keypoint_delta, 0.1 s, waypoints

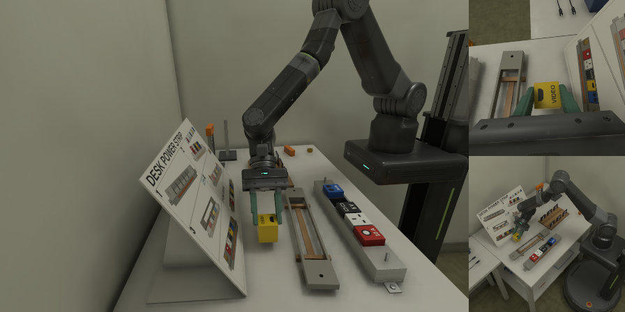R 58 348 453, -1 74 -68, -100 -1 1, 44. Base. Camera 418, -2 37 93, 100 6 0

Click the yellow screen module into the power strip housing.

R504482502496502507524500497 B500499500
